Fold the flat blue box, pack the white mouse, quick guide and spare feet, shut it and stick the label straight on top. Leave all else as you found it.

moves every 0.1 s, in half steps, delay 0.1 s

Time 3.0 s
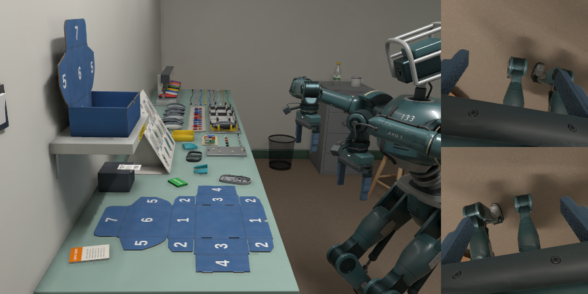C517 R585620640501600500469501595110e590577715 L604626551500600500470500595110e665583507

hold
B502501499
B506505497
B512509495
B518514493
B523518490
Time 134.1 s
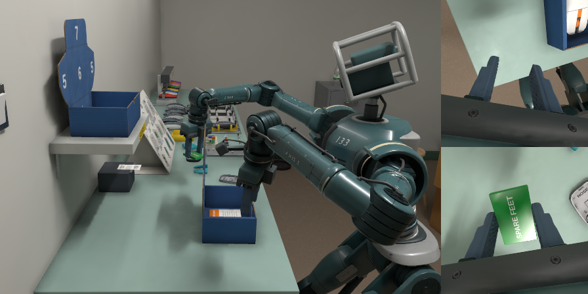C517 R485623620489599510568500573044e551573660 L522610487490597524541482590040e577584423

R598486460500468498500e542492534
R592494444500466498500e528490518
R582500428500468498500e510490504
R572502418500468498500e492490490
R556504406498468498500e474484472
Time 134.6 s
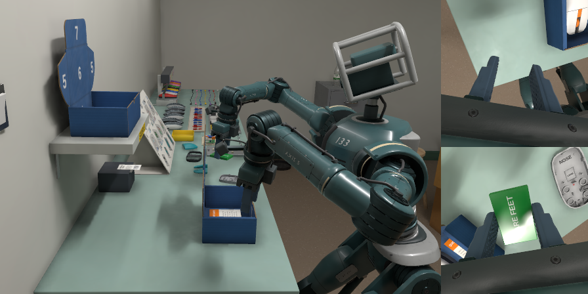C517 R508621605487599507544499590044e557571664 L522610486490597524541482590040e577584423

R540510398498468498500e460482456
R522512394500466498500e448482440
R508514392500468500500e444484428
R494514390498470500500e444488420
R488514390498470500500
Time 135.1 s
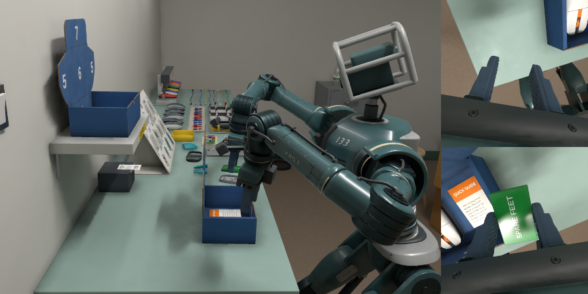C517 R513624577487599503516499599044e544566647 L522610486490597524541482590040e577584423

R486514392498470500500
R486514400498472500500
R492510436500482500500
hold
R500500500498500502500
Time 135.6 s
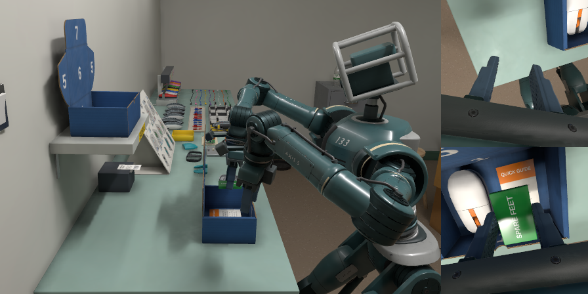C517 R511627556487599500497499600044e535567630 L522610486490597524541482590040e577584423

hold
hold
R496538500
R494578500
R494594500e484540494
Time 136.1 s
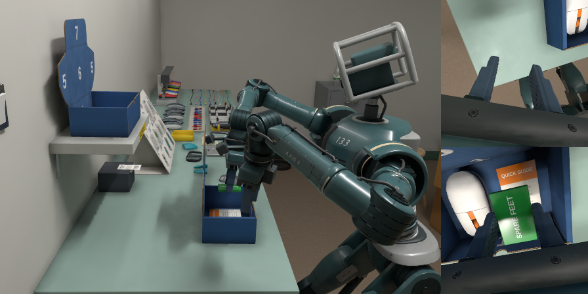C517 R510635557486599500497500600044e533571631 L522610486490597524541482590040e577584423

R496586500e488532494
R498572500
R500554500
R500530500
hold
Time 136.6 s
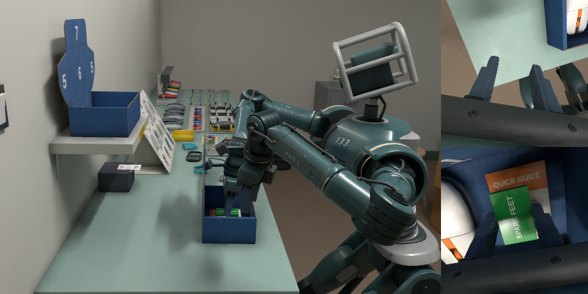C517 R510652557486599500497500600044e531578629 L522610486490597524541482590040e577584423

hold
hold
R500498502500500500512
hold
hold
hold
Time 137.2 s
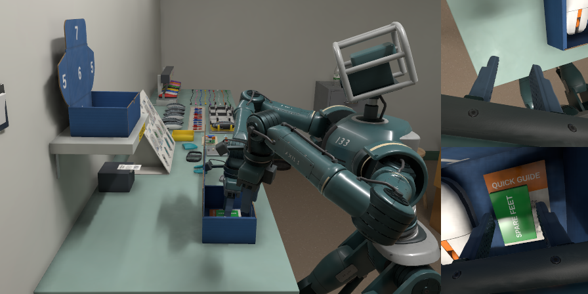C517 R510652557486599500497500600056e531578629 L522610486490597524541482590040e577584423

R500478500
R500442500
R504412500
R504404500
R516408500
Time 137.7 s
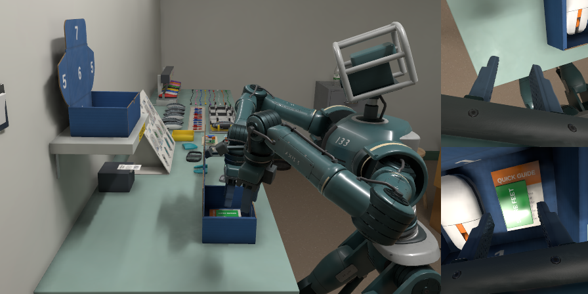C517 R510636557486599499497500600056e534571631 L522610486490597524541482590040e577584423

R534416500
R552426500e522454506
R566436502
R558456502
R530480502
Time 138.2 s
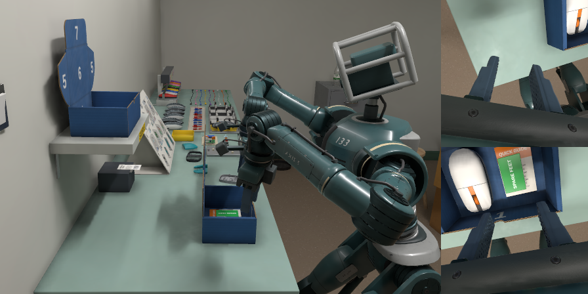C517 R524618557486599499497500600056e539561633 L522610486490597524541482590040e577584423

hold
hold
hold
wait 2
R500502498
hold
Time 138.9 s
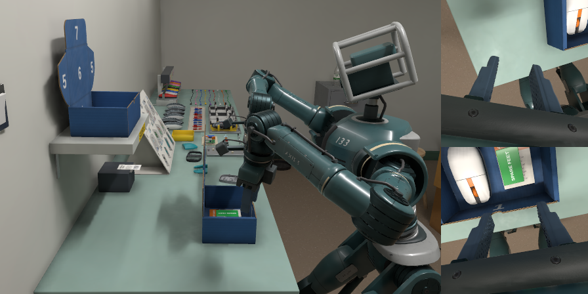C517 R525617557486599500497500600056e539560633 L522610486490597524541482590040e577584423

hold
hold
R494498532486522492470 L492502508506514506486
R486496564472542484500 L486506514514528512500
R482496580466550482500 L484506520516534516500
R482494576466550482500 L484506518516534518500
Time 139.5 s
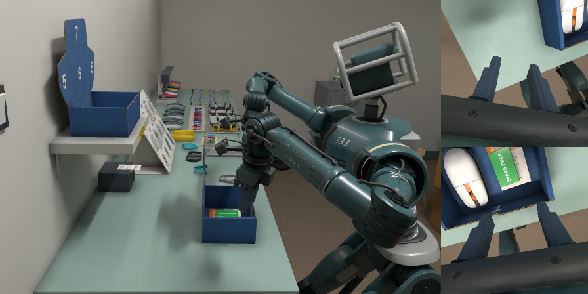C517 R522617566493599489517512598056e544567649 L521610488488594531553479582026e578586422

R480492574466552482500e564542596 L482504516518534518500
R478492576466552482500e570542586 L482504516518534516500
R478492576466550482500e572546576 L480504516516534516500
R478494574466550482500e574544566 L478504514516534516500
R472492568466550482500 L474504514516534516500
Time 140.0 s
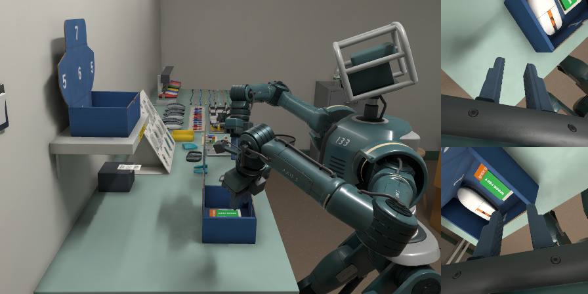C517 R516615586497592460562533571026e563579671 L516611493487586549579479558026e578590422

R464492562466550480500 L468504514516534518500
R446494546470546472500 L460502512516534518500
R428494528474542464500 L452500510516534518500
R412496506476536458500 L446498508516534520500
R404496494478534458500 L444498506516532520500
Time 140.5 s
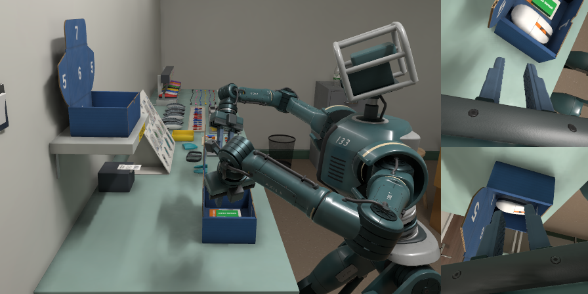C517 R502613599497578438592526528026e564584673 L505612496493576565595486527026e570594425

R400496490478534458500e426494448 L444498506516532520500e454508526
R406496490480532462500e430496446 L448500506514532518500e454506532
R440498494488520476500 L466498504508520512500
R480500496
hold
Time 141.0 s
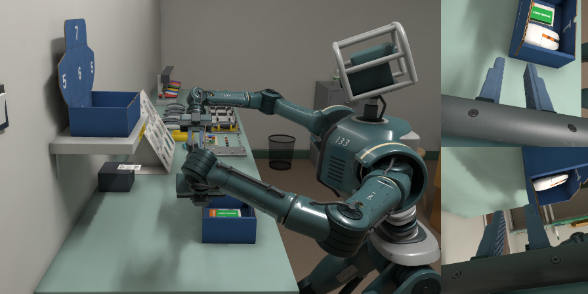C517 R481612596503567426600498503026e551583663 L493611497500567574600498502026e561595431

R500498500500500502500
hold
R500500500
R502500496 L500500506
R500500480 L498500534
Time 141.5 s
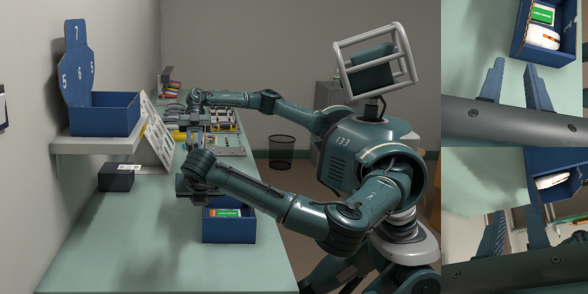C517 R482612596503567426600499503026e551583663 L493611497499567574600499502026e562595431

R500500464 L498500568
R502500454 L498500584
R502500456498500502500 L498500586502500500500e470498526
R502500470 L498498586e470494530
L498498580500500502474e470492530
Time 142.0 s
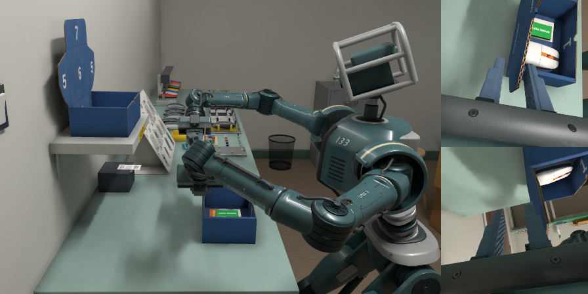C517 R482612586502567426600499503026e548583661 L493611516499567574600498502026e554595437

L498500552
L500500522
L500500504
R504500500500500500503 L500500504
R524500494
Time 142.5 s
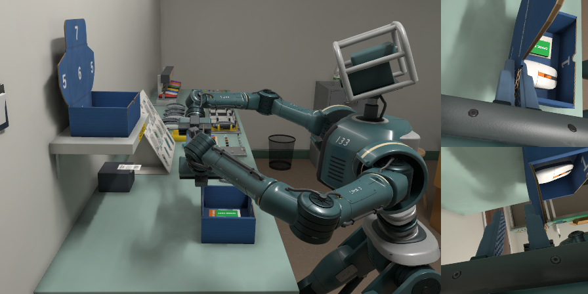C517 R482612586502567425600499503026e549583661 L493611525499567574600499502003e551594440

R544498486498500500519
R550498474492500500500
R546498458484500500522 L498500500
R534500444480500498500
R522500440478500498500e496510498
